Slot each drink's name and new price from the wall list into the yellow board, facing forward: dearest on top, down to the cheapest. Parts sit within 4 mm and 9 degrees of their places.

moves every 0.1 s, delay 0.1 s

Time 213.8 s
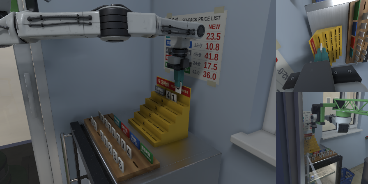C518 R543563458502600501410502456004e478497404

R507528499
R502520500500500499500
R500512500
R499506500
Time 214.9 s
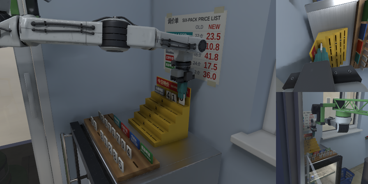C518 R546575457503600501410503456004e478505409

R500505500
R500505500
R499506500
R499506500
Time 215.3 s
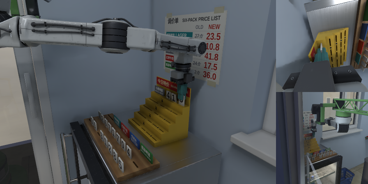C518 R546577457503600502410504456004e477507409

R500506500
R500505500
hold
hold
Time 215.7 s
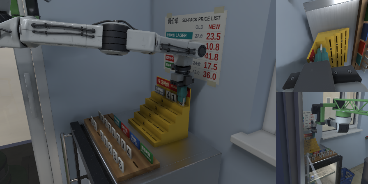C518 R545579457503600502410504456004e477508409

R500500500500500500514
R500500500500500500506
hold
hold
hold
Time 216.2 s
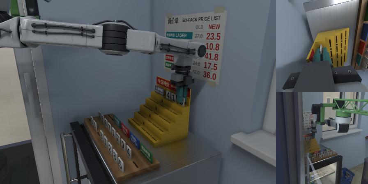C518 R545580457503600502410503456016e477508409

hold
hold
hold
hold
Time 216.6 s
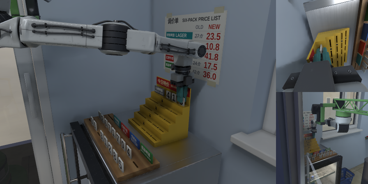C518 R546580457503600502410504456010e477508409

hold
hold
hold
R499488500
R498478498
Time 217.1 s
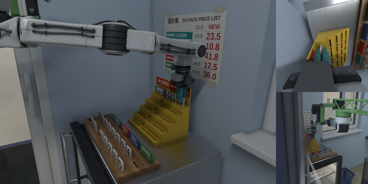C518 R546580457503600502410504456010e477508409

R492480490
R484492481
R475506471
R468516464500500501511
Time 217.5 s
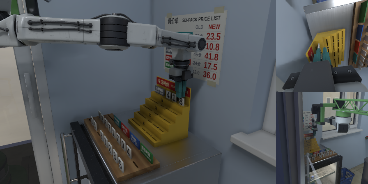C518 R542573454503600502410504456010e477503400

R465523460
R465525461499500501500
R466526462499500502500
R466526461
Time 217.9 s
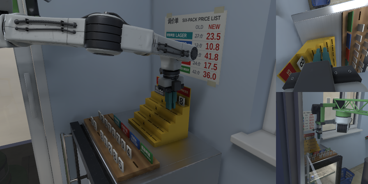C518 R528582438503600501410503456011e473505377

R466527461499500502500
R466527462
R468528464
R470527466
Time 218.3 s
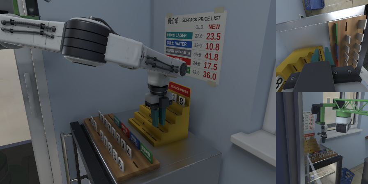C518 R513593422501600500410501456021e465508360

R477524474
R485519483
R492514491
R497510497
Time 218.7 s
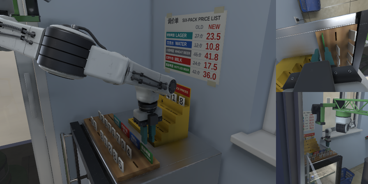C518 R503604411501600500410501456021e458512350

hold
R500501500
hold
hold
R499512500
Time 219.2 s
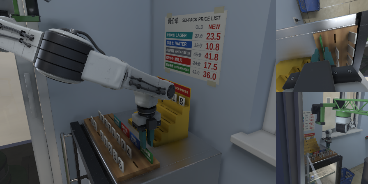C518 R502606410500600500410500456021e458514349

R499522499500500500479
R499520500
R500509500500500500500
hold
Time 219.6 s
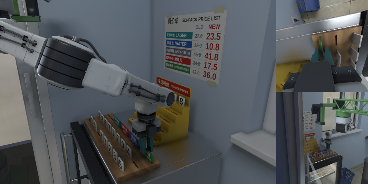C518 R502613410500600500410500456021e458518351

hold
hold
hold
hold
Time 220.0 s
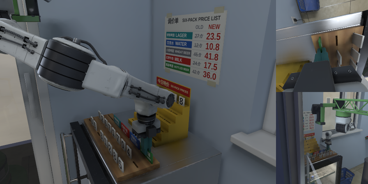C518 R502614410500600500410500456004e458518351

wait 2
R500491500
R500481500e498492495
R500468501
R500459503
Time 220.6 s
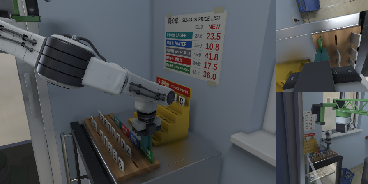C518 R502611410500600500410500456004e457516350

R501453507
R502453513
R504465525
R505480536
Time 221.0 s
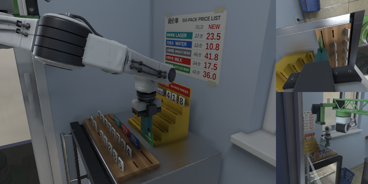C518 R503591413500600500410500456004e458505349

R507490546
R508493552
R508496554
R509496554
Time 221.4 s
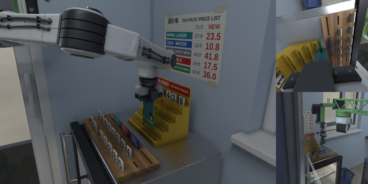C518 R505585428500600500410500456004e467503362

R509495555
R508495555
R508496554
R508496554
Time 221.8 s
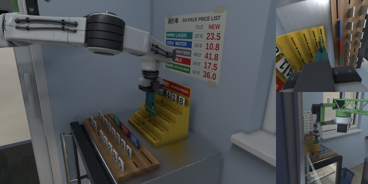C518 R510583454500600500410500456004e475504383

R508495554
R509495554
R509497552
R508498549
